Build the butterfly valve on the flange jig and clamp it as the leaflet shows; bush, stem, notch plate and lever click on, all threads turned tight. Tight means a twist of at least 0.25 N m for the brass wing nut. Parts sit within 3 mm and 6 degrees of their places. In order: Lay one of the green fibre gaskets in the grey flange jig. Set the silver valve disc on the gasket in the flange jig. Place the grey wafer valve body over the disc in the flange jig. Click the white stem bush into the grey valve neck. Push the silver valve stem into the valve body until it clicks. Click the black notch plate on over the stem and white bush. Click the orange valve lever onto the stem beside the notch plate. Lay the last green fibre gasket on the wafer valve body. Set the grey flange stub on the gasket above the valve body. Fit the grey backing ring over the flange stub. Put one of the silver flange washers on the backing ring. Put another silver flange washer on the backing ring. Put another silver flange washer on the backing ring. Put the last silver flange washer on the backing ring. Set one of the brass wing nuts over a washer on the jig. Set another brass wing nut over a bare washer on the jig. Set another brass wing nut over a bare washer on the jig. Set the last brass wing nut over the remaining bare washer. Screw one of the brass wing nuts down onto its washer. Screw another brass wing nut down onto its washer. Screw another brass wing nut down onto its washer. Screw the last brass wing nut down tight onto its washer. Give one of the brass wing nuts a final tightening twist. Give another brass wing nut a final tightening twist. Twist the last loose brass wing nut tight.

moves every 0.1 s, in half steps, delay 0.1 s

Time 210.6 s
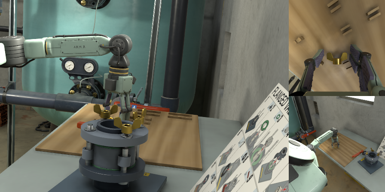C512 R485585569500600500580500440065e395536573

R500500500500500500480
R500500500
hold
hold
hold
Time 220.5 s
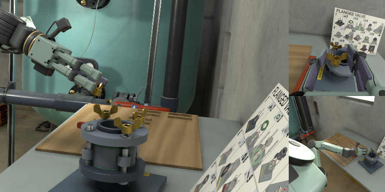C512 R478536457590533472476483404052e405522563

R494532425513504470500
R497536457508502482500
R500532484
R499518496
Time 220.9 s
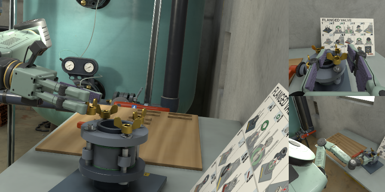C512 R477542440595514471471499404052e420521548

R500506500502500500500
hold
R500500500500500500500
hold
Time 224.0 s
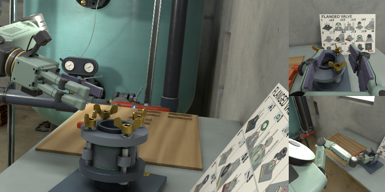C512 R477538440592529473471500404061e419518548

R495518505517500560460
R495524505516500554460
R495526503512500538460
R495524503506500523465
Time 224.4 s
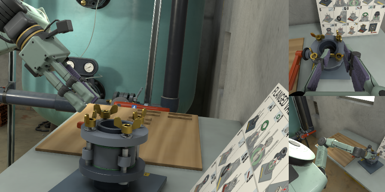C512 R476541442572565478471500404030e421516544

R498516500502500510500
hold
hold
hold
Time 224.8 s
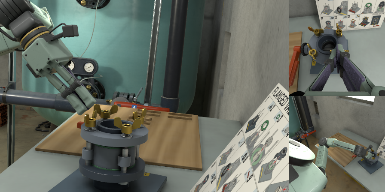C512 R476544442568571479471500404000e422517543

hold
R510500516
R522500530
R535500524
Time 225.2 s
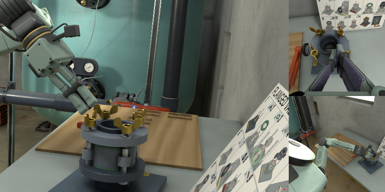C512 R478544445568571480471500404000e421518545

R541500506
R542502487
R537502474
R524502463
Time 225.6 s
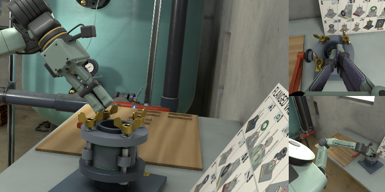C512 R485544444568571479471500404000e422519544

R507502455e519486460
R489500457
R474500463
R463502476
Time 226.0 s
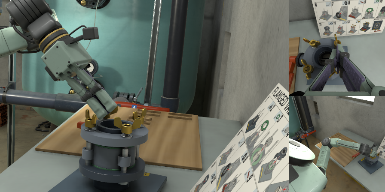C512 R486544436568571480471500404000e426517537

R454502491
R455502509
R463504524
R477502539500500502500
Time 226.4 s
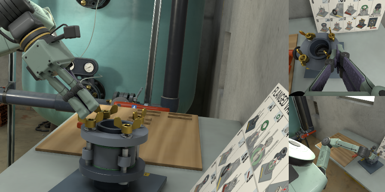C512 R477544435568570479471500404000e426516536

R493500545
R511500543e478508536
R524502537
R538504528
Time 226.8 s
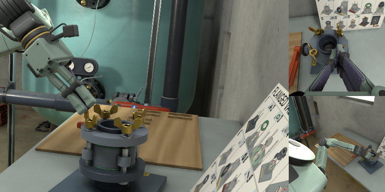C512 R476544444568570479471499404000e422518544

R546504511
R543504491
R537504476
R525502461
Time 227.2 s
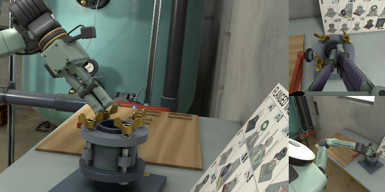C512 R485544445567571479471500404000e422520544

R511500454
R491500457
R476500463e508484475
R462500472
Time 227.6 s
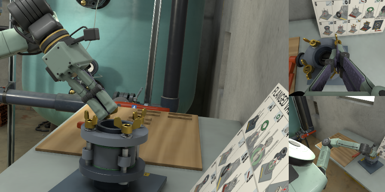C512 R486544437567571480471500404000e427519537

R456502488
R454502507
R461504524
R474502537
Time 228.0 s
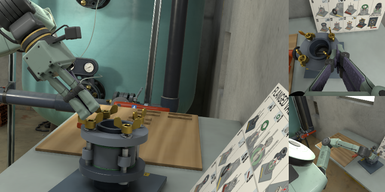C512 R477544435568571479471500404000e426516536

R492500543
R509500543
R524500537e483506529
R536504528
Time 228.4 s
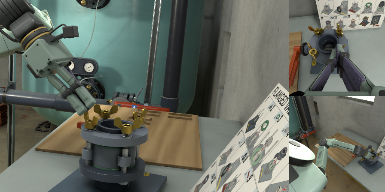C512 R476544443568571479471499404000e422519543

R545504513
R546504493
R540504478
R526504465
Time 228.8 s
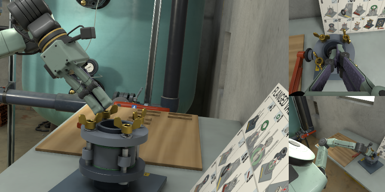C512 R485545445567571479471500404000e422520544

R512500456
R493500456
R478500460
R464500472
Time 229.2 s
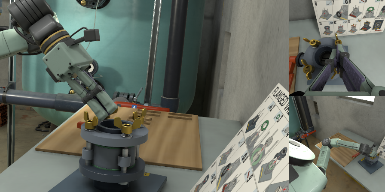C512 R486545437567571480471500404000e427519537

R457502486
R456502505e489490513
R460504522e482494527
R474502535e478502536
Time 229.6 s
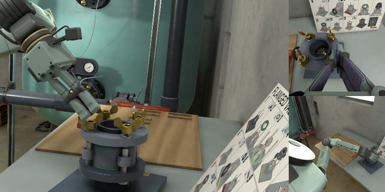C512 R477545435568571479471500404000e427517536

R490500542
R507500546
R520500540
R534502530
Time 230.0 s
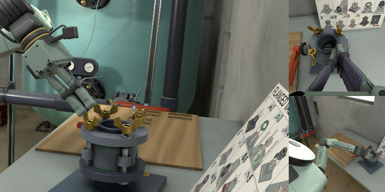C512 R476545443568571479471499404000e422518543

R545504513
R544504493
R536504479
R522502480
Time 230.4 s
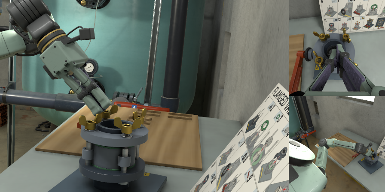C512 R485545444567571479471500404000e424521543

hold
hold
hold
R500500500
hold
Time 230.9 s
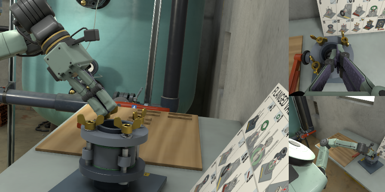C512 R486545443567571480471500404000e424521542

R500490500
R500470500e495482497
R510464498e498480492
R526474496e505488486
